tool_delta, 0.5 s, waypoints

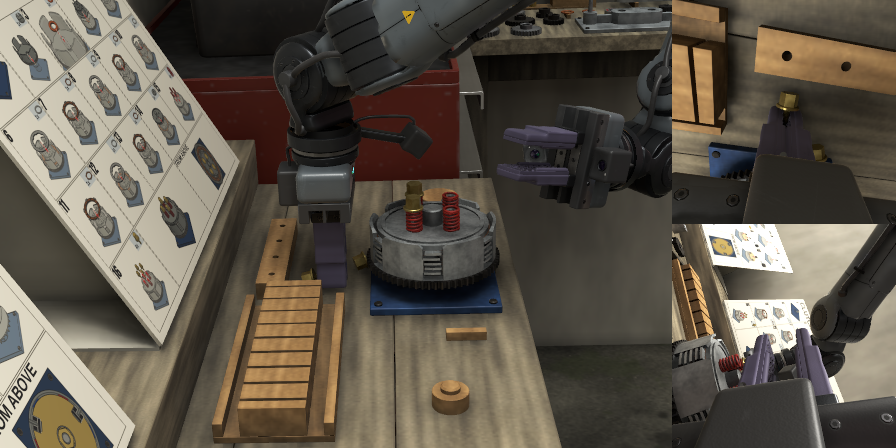R 156 333 915, -75 -27 -61, 21 -96 18, 23. L -25 454 930, 0 100 0, 6 0 100, 5. Base. Camera 468, -2 40 92, 100 5 0

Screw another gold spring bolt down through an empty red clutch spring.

R500500500500500500500 L500501483500500500495 B500500500
